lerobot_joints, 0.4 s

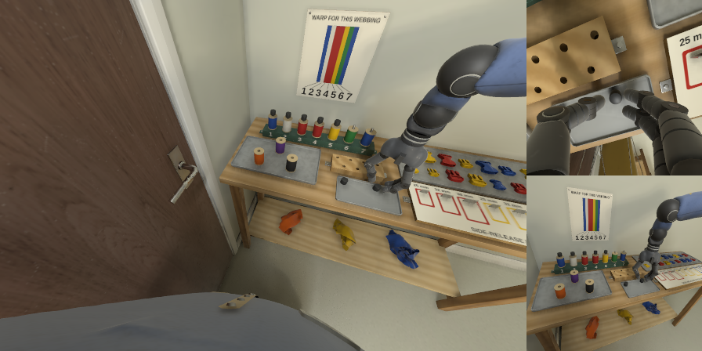R joints 124 45 -126 125 -68 14 -81, 625 -262 46, -1 1 -100, -41 -91 0, 28, tips 0 -26 176, 15 24 178, -15 25 178. Torso joints 588. Base. Camera 130 16 541, 63 19 -76, 28 -96 0
{"j1.pos": 124.4, "j2.pos": 45.5, "j3.pos": -126.3, "j4.pos": 124.7, "j5.pos": -68.2, "j6.pos": 13.8, "j7.pos": -81.5, "grip.pos": 19, "thumb_x.pos": 0.0, "thumb_y.pos": -26.4, "thumb_z.pos": 176.2, "index_x.pos": 15.2, "index_y.pos": 24.3, "index_z.pos": 177.9, "middle_x.pos": -15.2, "middle_y.pos": 24.9, "middle_z.pos": 177.8, "t1.pos": 588.1, "forward.pos": 0.0, "left.pos": 0.0, "turn_left.pos": 0.0}

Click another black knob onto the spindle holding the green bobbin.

{"j1.pos": 122.6, "j2.pos": 45.5, "j3.pos": -126.6, "j4.pos": 124.8, "j5.pos": -67.5, "j6.pos": 11.8, "j7.pos": -81.3, "grip.pos": 11, "thumb_x.pos": 0.0, "thumb_y.pos": -20.3, "thumb_z.pos": 176.2, "index_x.pos": 15.2, "index_y.pos": 17.5, "index_z.pos": 177.9, "middle_x.pos": -15.2, "middle_y.pos": 18.9, "middle_z.pos": 177.8, "t1.pos": 588.5, "forward.pos": 0.0, "left.pos": -0.1, "turn_left.pos": 0.0}
